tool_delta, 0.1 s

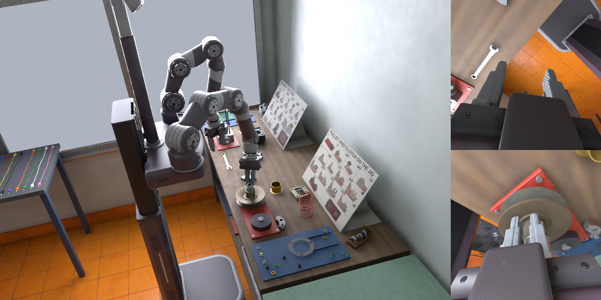R -4 1100 1445, -10 95 -30, 95 0 -30, 15. L -150 969 1603, 1 100 0, -74 0 -68, 57. Base. Camera 1188, -6 53 85, 99 11 0

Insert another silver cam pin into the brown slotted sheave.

R487502472501502501500 L500500500 B500500500
